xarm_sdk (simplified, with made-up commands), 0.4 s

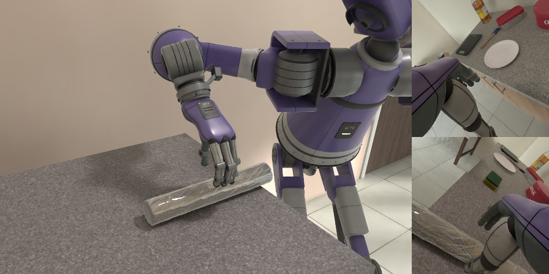R 310 -405 72, 1 0 -100, 88 47 1, 66, tips 15 6 125, 21 87 126, 4 87 125, -12 88 122. L 585 -7 239, 0 0 -100, -100 0 0, 96, tips 15 12 123, 21 -106 124, 4 -106 125, -13 -107 122. Camera 891 -483 406, -91 9 -41, 9 100 2
right.set_servo_cartesian([310.1, -405.0, 72.0, 179.7, 0.0, 117.9])
right.set_gripper_position(588)
right.move_thumb(15.0, 6.0, 124.8)
right.move_index(21.0, 87.4, 125.8)
right.move_middle(4.1, 87.5, 125.4)
right.move_ring(-12.4, 87.7, 121.7)
left.set_servo_cartesian([585.2, -6.7, 238.6, 180.0, 0.0, -90.0])
left.set_gripper_position(850)
left.move_thumb(15.1, 12.0, 123.1)
left.move_index(21.1, -105.7, 124.2)
left.move_middle(4.0, -106.2, 125.3)
left.move_ring(-12.5, -106.9, 121.6)

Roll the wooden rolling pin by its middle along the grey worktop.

right.set_servo_cartesian([308.3, -407.9, 34.4, 179.7, 0.0, 118.0])
right.set_gripper_position(470)
right.move_thumb(15.0, 14.8, 124.8)
right.move_index(20.9, 78.0, 125.8)
right.move_middle(4.1, 78.3, 125.4)
right.move_ring(-12.4, 78.8, 121.7)
